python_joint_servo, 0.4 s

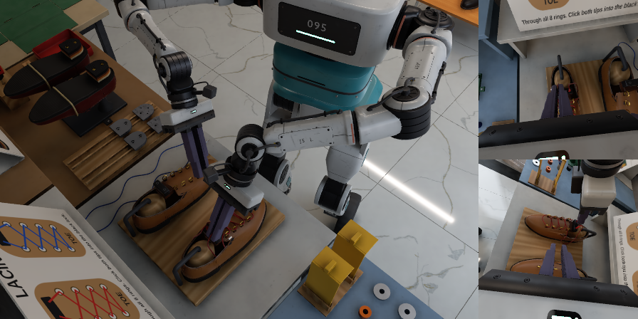R joints 89 57 -88 118 78 -55 -16, 512 -131 179, 44 42 -79, 90 -26 36, 15. L joints 100 7 -108 73 80 -58 56, 633 -27 151, 48 -15 -86, -28 -96 1, 5. Torso joints 358. Base. Camera 967 264 1071, -48 -30 -82, -47 88 -4
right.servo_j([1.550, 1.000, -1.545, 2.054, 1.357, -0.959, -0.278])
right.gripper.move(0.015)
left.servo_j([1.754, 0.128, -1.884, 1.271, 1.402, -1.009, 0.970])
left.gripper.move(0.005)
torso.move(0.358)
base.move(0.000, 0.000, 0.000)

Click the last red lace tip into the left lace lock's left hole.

right.servo_j([1.552, 1.000, -1.544, 2.054, 1.358, -0.961, -0.278])
left.servo_j([1.753, 0.127, -1.882, 1.268, 1.406, -1.016, 0.965])
left.gripper.move(0.000)
